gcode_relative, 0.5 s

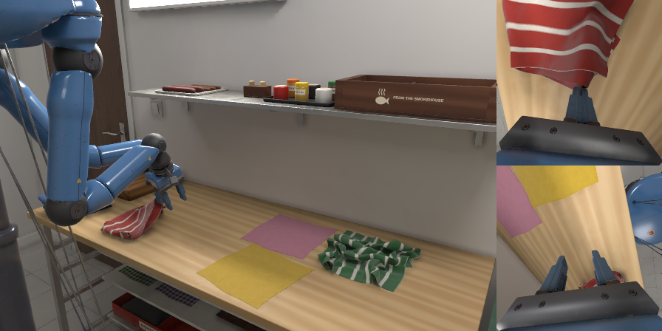R 373 -219 207, 34 0 -94, -90 29 -33, 48. L 521 7 111, -1 0 -100, 100 -7 -1, 3. Base. Camera -545 -1105 724, 80 52 -30, 54 -84 -2

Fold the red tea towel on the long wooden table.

T1 G91 G1 X0.4 Y0.0 Z0.7
T2 G91 G1 X0.0 Y0.0 Z0.9 A0.0 B0.0 C0.0 S0.9
